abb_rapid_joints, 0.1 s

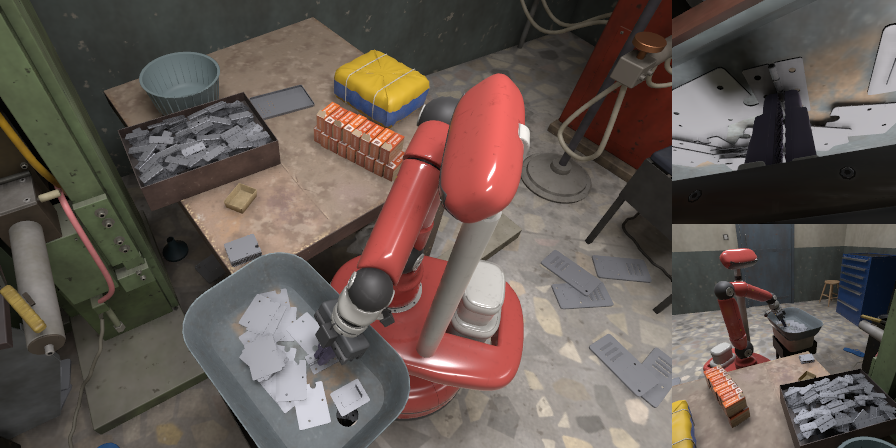R joints -67 -14 14 129 -17 47 45, 159 336 70, 31 26 -91, -71 70 -4, 5. Torso joints 149. Camera 49 668 946, 16 -60 -79, -96 -28 2
MoveAbsJ [-67.0,-13.8,14.2,129.4,-16.9,46.7,45.2], vmax, fine, tool0;
g_MoveTo 4.7;
Set_torso [148.9];

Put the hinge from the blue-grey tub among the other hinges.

MoveAbsJ [-66.9,-13.8,14.3,129.6,-16.9,46.6,45.3], vmax, fine, tool0;
g_MoveTo 0.0;
